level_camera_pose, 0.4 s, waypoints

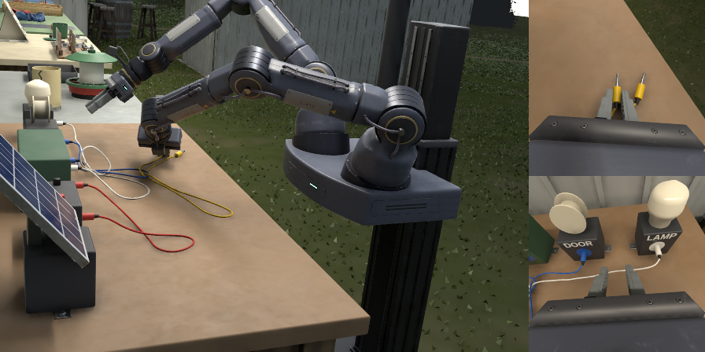R -448 383 1689, -71 64 -29, -37 0 93, 30. L -240 487 1663, 0 64 77, 100 0 0, 13. Base. Camera 502, 3 30 95, 100 -9 0
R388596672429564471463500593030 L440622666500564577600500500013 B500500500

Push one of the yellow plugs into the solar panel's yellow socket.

R388596672429564472463500593030 L440617666500564577600500500000
